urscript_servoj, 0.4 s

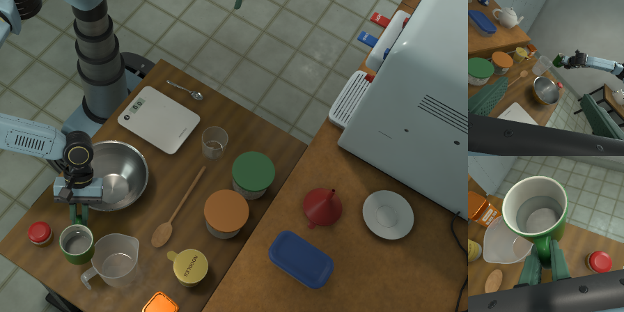R joints 91 83 -115 111 -139 73 99, 404 -553 225, 30 -53 -79, -83 -56 6, 14. L joints 36 23 -8 130 -98 86 15, 388 77 479, 27 -90 -35, -82 -40 40, 110. Torso joints 310. Camera 859 -812 1587, -16 42 -89, 84 53 10
servoj([1.5946, 1.4409, -2.0067, 1.9388, -2.4185, 1.2749, 1.7223]) # right
rq_move(223) # right
servoj([0.6343, 0.4032, -0.1392, 2.2716, -1.7063, 1.4968, 0.2681]) # left
rq_move(0) # left
set_torso([0.310])

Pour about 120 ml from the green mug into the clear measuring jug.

servoj([1.5744, 1.3255, -2.0237, 1.8558, -2.3854, 1.4283, 1.6441]) # right
rq_move(255) # right
servoj([0.6315, 0.4040, -0.1377, 2.2723, -1.7056, 1.4961, 0.2660]) # left
